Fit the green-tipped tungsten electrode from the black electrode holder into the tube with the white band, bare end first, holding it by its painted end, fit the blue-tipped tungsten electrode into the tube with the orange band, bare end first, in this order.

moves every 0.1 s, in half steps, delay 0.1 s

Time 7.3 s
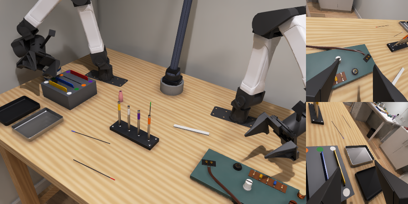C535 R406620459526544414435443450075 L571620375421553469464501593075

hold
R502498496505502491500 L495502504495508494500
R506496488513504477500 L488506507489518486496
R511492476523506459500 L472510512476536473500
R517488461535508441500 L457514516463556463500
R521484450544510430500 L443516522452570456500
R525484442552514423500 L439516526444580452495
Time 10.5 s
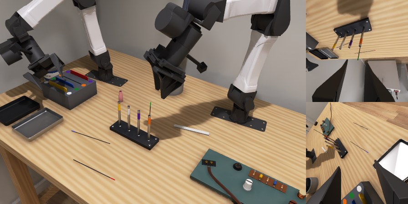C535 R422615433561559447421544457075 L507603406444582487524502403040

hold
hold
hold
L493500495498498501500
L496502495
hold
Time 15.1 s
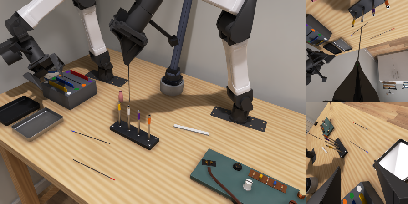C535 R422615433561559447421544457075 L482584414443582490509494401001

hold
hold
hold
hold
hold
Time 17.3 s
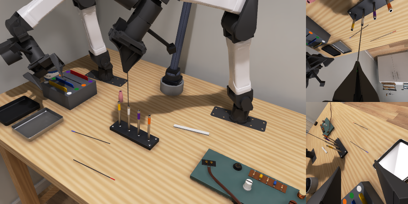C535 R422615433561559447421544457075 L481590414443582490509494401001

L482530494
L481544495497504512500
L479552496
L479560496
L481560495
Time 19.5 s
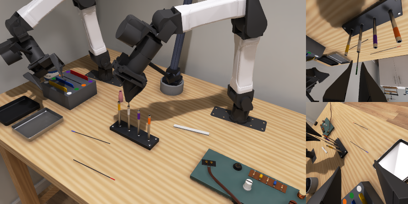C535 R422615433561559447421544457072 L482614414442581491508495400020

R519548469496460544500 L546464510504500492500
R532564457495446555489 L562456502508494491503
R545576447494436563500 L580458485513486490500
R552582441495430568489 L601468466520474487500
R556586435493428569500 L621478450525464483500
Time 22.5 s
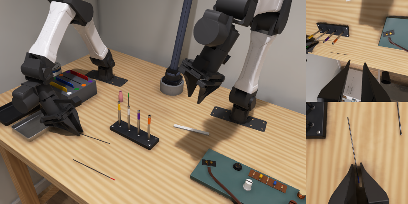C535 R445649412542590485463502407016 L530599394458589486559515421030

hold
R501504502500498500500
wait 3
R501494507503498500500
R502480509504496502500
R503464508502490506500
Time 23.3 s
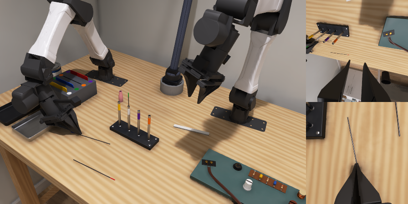C535 R445649411543589484463501407001 L530599394458589486559515421030

R507450502494482515500
R514444489481466528500
R520444477468452540500
R525444470460442549500
R528442468455434559500
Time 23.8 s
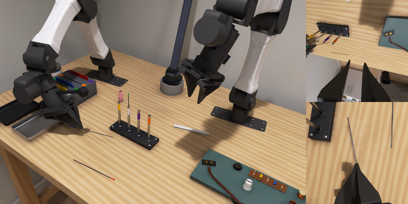C535 R448640409535592482478489403001 L530599394458589486559515421030

R529440462451432564500
R529438459451430567500
R528436458450430573500
R529432456450430575500
R528426458450432578500
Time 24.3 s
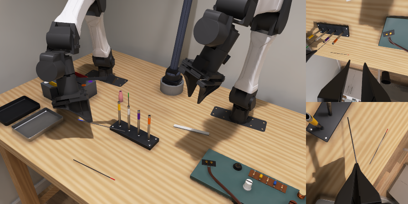C535 R458628403514593465525462411001 L530599394458589486559515421030

R525418457450436578500
R525408457449438581500
R529400459449440581500
R537392463449444581500
R546388471451446580500
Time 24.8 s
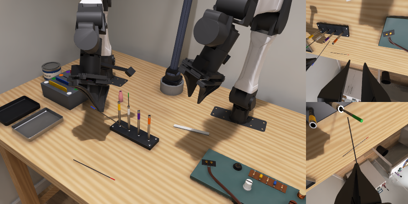C535 R466615398498582443568460438001 L530599394458589486559515421030

R556388481453448576500
R568390492455450572500
R578396502457454565500
R586402511461456557500
R589414519464458549500
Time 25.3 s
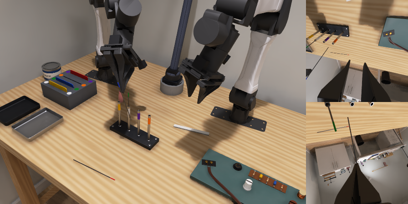C535 R481597397493561421595481476001 L530599394458589486559515421030

R589426522468462540500
R576448522474470531500
R556468517481478521500
R531490511
R514502504
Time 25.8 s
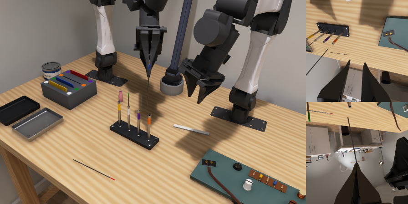C535 R500587403503547412600501504001 L530599394458589486559515421030

hold
hold
hold
R498490494
R496492495496500501500
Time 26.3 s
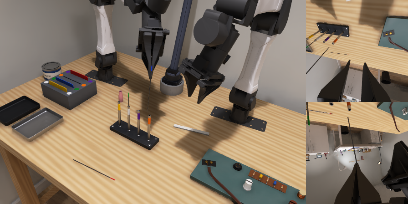C535 R501588404503546411600503505001 L530599394458589486559515421030

R498492497
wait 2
R502494496496500498500
R506496495495500497500
R506502495493500495500
R508506497493498495500
R509508498
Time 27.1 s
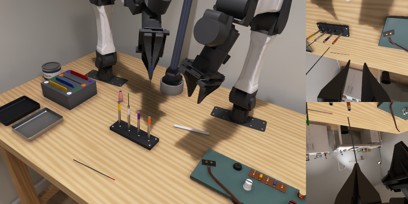C535 R501588404503545411600503505001 L530599394458589486559515421030

R510506497492498493500
R510508497493498495500
R508508497
R506506498
R504506499
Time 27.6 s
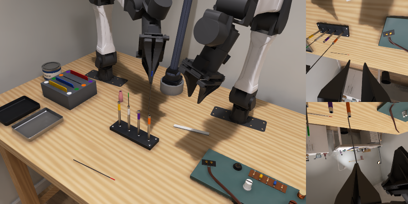C535 R501592404504544410600502506001 L530599394458589486559515421030

R503506500499500498500
hold
hold
R500500503503500498500
R500494503505500493500
R498486504504500489500
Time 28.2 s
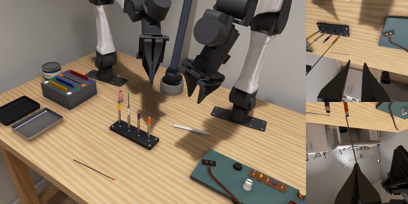C535 R502593404505542409600501506001 L530599394458589486559515421030

R501482504503498485500
R500488503502498486500
R500492500498500488500
hold
R504500499
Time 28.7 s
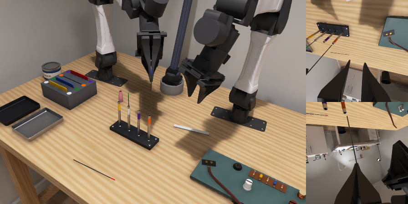C535 R501590404507542410600496505001 L530599394458589486559515421030

hold
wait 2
R502494496498500497500
R501498494
R498500491
R498502491
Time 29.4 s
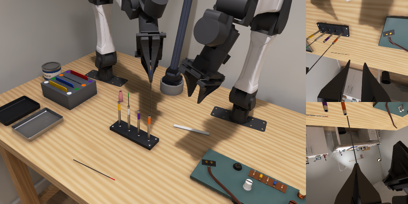C535 R501591404507543410600495505001 L530599394458589486559515421030

R501506492498500497500
R502508493
R503508495499500498500
R505508496
hold
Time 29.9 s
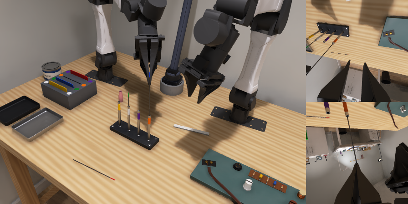C535 R500593403506543410600495504001 L530599394458589486559515421030

hold
hold
hold
R503496495494500499500
R505498493491500502500
R507508492490500503500
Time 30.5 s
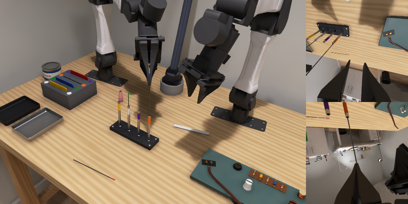C535 R500594403506543410600495504001 L530599394458589486559515421030

R507520492487502503500
R505536491
R506550488
R504558489
R504562489490500497500
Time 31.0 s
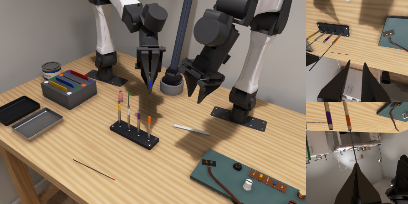C535 R501602404505542409600497504001 L530599394457589486559515421030

R504560492492500499500
R504554492493500498500
R505542493494500499500
R503530495
R502520496496500501500
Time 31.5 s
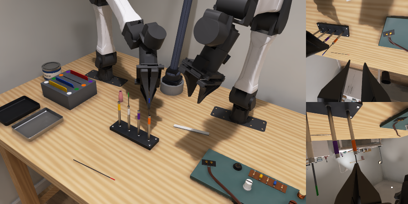C535 R501615404505542409600498504001 L530599394457589486559515421030

R499514496
hold
hold
hold
R499502498500500503500
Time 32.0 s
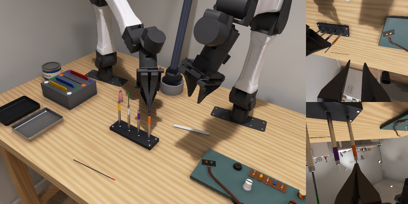C535 R501618404505541409600497505001 L530599394457589486559515421030

hold
hold
R500500500500500500500
hold
hold
hold
R500500500500500500516
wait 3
R500500500500500500503
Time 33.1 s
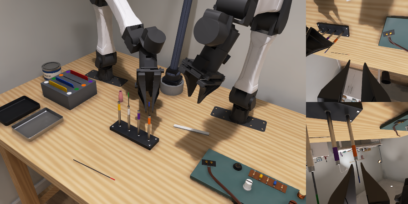C535 R501618404505541409600497505017 L530599394457589486559515421030

R496500508501502502500
R492500516503504500508
R486496531504506502500
R482490548505506503507
R480484565
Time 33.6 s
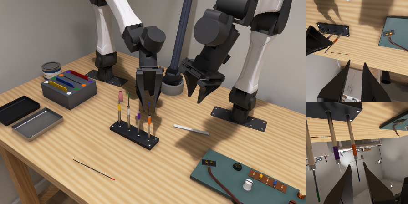C535 R501617405505540409600497505028 L530599394457589486559515421030

R477480577505508503505
R479478586
R481478589505506503500
R485480578504504502500
R489484560502502503500
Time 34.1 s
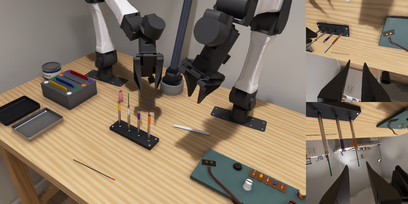C535 R500611418506540409600497505040 L530599394457589486559515421030

R491492537
R491500520502504503503
hold
hold
hold
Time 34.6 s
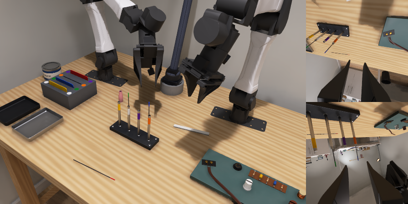C535 R500608425506540409600497505043 L530599394457589486559515420030

hold
hold
hold
hold
hold
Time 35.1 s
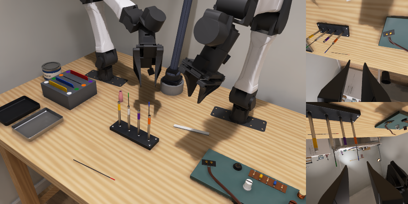C535 R500608425505540409600497505043 L530599394457589486559515420030

hold
hold
hold
hold
hold
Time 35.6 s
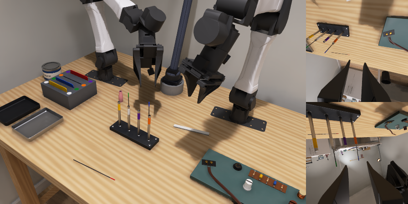C535 R500608425505540409600497505043 L530599394457589486559515420030

done
